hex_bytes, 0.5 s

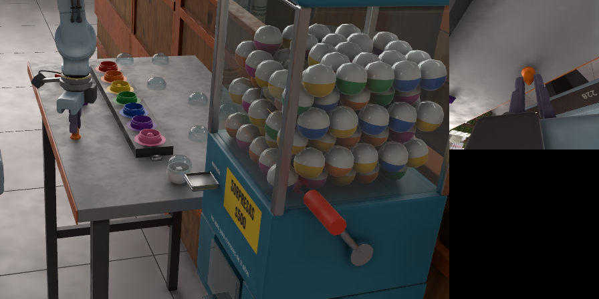R -278 670 1472, -1 100 0, -9 0 -100, 15. Base. Camera 703, 3 43 90, 100 -8 0

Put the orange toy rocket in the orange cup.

8284005BD800800800D44800800800
